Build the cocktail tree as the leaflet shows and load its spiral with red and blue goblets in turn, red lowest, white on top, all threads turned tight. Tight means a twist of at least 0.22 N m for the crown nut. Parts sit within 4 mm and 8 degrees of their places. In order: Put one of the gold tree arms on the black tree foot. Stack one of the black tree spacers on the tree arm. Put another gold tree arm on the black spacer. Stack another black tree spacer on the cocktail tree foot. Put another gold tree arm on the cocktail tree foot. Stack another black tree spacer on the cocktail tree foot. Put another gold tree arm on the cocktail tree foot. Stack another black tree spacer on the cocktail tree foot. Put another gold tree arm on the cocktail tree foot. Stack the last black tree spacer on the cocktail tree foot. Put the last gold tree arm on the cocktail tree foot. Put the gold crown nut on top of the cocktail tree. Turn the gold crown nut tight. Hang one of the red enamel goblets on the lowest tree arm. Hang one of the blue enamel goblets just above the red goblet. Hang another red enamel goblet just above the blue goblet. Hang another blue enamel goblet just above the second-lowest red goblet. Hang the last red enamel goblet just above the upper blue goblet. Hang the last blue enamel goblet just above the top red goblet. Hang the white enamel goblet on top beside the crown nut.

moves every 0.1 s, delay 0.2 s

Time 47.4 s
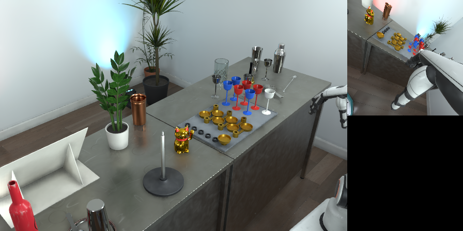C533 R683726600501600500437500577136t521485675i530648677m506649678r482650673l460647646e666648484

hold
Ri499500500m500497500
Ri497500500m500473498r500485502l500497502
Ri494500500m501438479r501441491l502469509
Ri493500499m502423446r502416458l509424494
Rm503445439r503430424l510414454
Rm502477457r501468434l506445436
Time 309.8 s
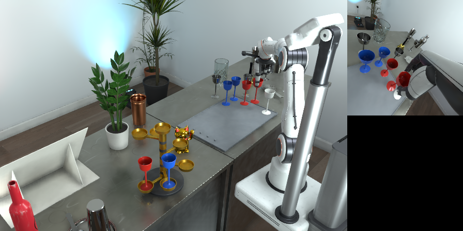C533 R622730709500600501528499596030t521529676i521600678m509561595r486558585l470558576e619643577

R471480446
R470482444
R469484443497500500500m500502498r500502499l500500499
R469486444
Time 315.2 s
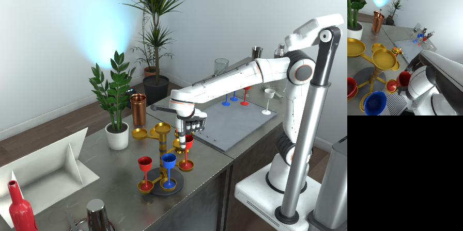C533 R512720546500600498529502596032t521529676i521601678m509564589r486561580l469559572e606630527

Rt500497500i500502500
Rt500494500i500507500m500499502r500499502l500499502
Rt500492500i500510500m500499508r500498506
Rm500497510r500498505l501497507
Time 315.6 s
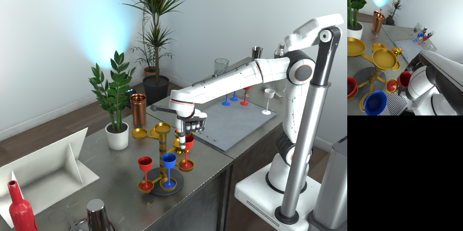C533 R512720546500600498529502596037t521525676i521604678m509564590r486560580l469559572e606630527

Rm500498510r500498510l501499504
Ri501502500m499500508l501498507
Rr500499506l501499506
Rm500501503r500500503
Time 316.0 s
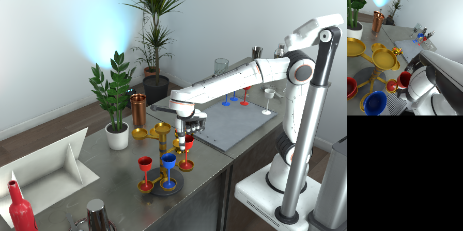C533 R512720546500600498529502596046t521519676i521613678m509561602r486557591l469557579e606630527

hold
R501497500m500500501l500500501
R501488500
R502477502
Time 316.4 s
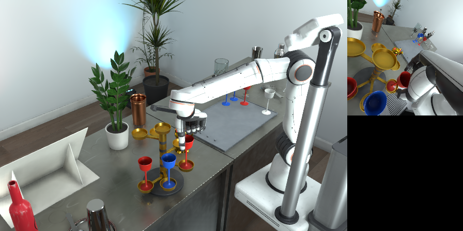C533 R512720546500600498529502596047t521519676i522613678m509562605r486557593l470556584e606630527

R505470511
R509471523
R515477537
R520485548500500500500
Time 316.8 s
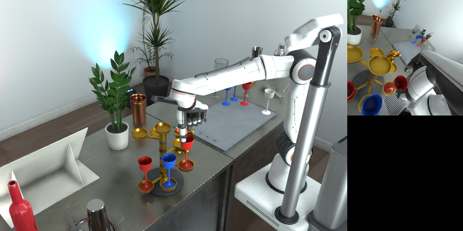C533 R514709551500600498529502596047t521519676i522613678m509562605r486557594l469556584e611630528

R523493555501499501500
R524497557501498502500
R524500556502498502500
R524502556502498502500
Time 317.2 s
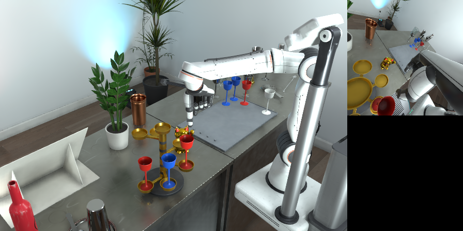C533 R521705570499600497527503596047t521519676i522613678m509562605r486557594l469556584e619629529

R524504557502498503500
R524504557503499503500
R524505556503499503500
R524507556503498503500
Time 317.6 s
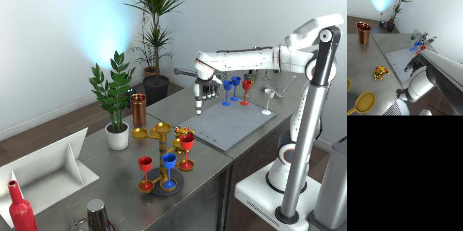C533 R531706595496600497524504597047t521519676i522613678m509562605r486557594l469556584e626629526

R524508556503498503500
R523508556503498503500
R523508556503498503500
R523509556503498503500
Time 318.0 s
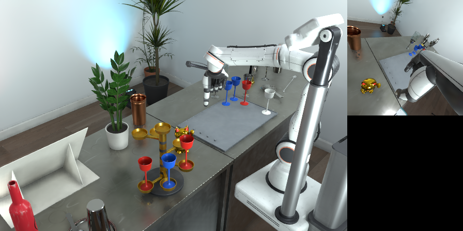C533 R541709619492600498520504598047t521519676i522613678m509562605r486557594l469556584e626629525

R523509556504498503500
R523510556504498504500
R523510556503498504500
R523511556503498503500
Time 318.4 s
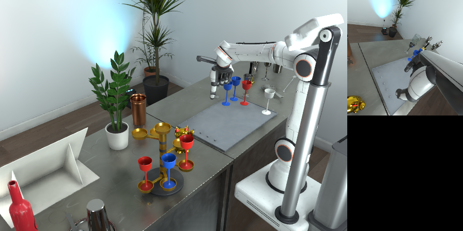C533 R551713644488599499516503599047t521519676i522613678m509562605r486557594l469556584e619629529

R523511556503498503500
R523512556503498504500
R523512556503498504500
R523513556503498503500
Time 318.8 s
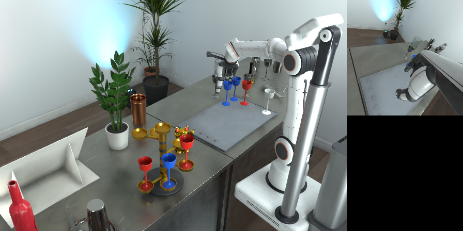C533 R560718668484599499511503599047t521519676i522613678m509562605r486557594l469556584e613630542

R523513556503499503500
R522513555502499503500
R522514555502499503500
R521515556503499503500
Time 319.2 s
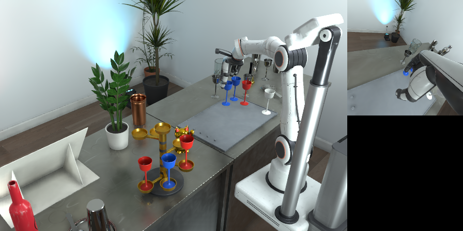C533 R569723693479598499507502600047t521519676i522613678m509562605r486557594l469556584e611635560

R520515554503499503500
R519515549502499502500
R516514542502499502500
R513513536
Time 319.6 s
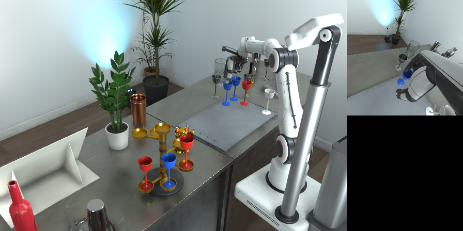C533 R578729717476597499504502600047t521519676i522613678m509562605r486557594l469556584e611647581

R508512526502500502500
R506511517
R502507508
hold
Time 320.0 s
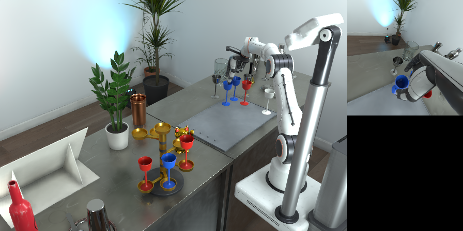C533 R584736731474597499502502600047t521519676i522613678m509562605r486557594l469556584e613661597

hold
hold
R500499499501500500500
hold
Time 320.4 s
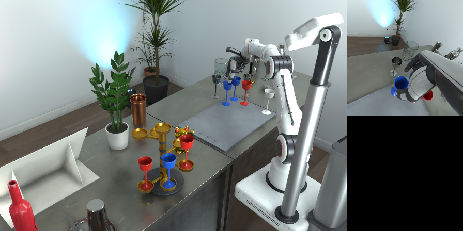C533 R584736732474597500503501600047t521519676i522613678m509562605r486557594l469556584e613662597

R500502498
R500508496501500500500
R500512496
R500513496
